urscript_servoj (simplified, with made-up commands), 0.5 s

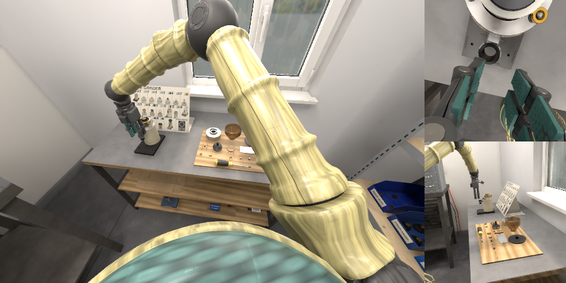R joints 123 -8 45 76 -39 -60 81, 783 214 173, 2 0 -100, -43 -90 -1, 37. Torso joints 615. Camera 129 -21 667, 69 -18 -70, -26 -97 0
servoj([2.1452, -0.1348, 0.7828, 1.3282, -0.6880, -1.0388, 1.4086])
rq_move(170)
set_torso([0.615])

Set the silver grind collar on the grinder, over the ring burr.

servoj([2.2493, 0.0448, 0.7296, 1.6048, -0.7359, -0.9419, 1.4092])
rq_move(161)
set_torso([0.614])
